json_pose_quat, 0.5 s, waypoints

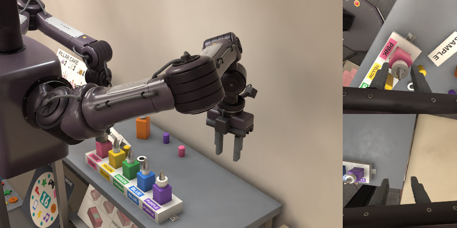R 466 -322 246, 0 0 -100, 23 -97 0, 42. L 384 170 113, 0 0 -100, 88 47 0, 42. Base. Camera -328 -1072 920, 56 69 -46, 78 -63 0
{"right": {"position": [0.466, -0.322, 0.246], "rotation": [0.000, 0.993, 0.117, -0.002], "gripper": 0.042}, "left": {"position": [0.384, 0.170, 0.113], "rotation": [0.001, -0.514, -0.858, 0.000], "gripper": 0.042}, "base": [0.000, 0.000, 0.000]}

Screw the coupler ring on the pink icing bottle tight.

{"right": {"position": [0.466, -0.322, 0.247], "rotation": [0.000, 0.993, 0.118, -0.001]}, "left": {"rotation": [0.002, -0.061, -0.998, -0.001], "gripper": 0.024}}
